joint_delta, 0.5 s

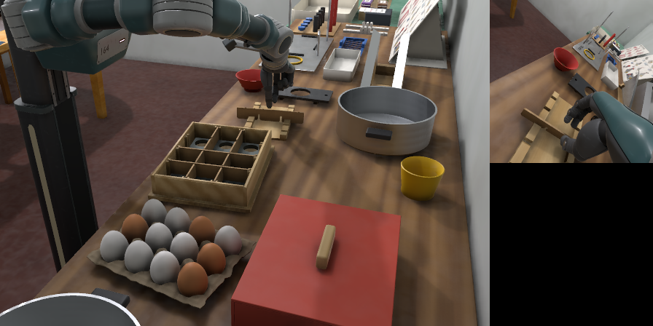R joints 102 10 -115 94 -58 32 148, 445 184 65, 0 1 -100, -11 99 1, 20, tips 15 29 124, 24 64 126, 6 64 125, -10 40 66, -21 39 60. Torso joints 661. Base. Camera 747 -964 566, -27 82 -50, 95 31 0

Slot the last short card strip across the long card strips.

R488494492492494494492491t500505500i500494500m500495500l499500500 B500500500
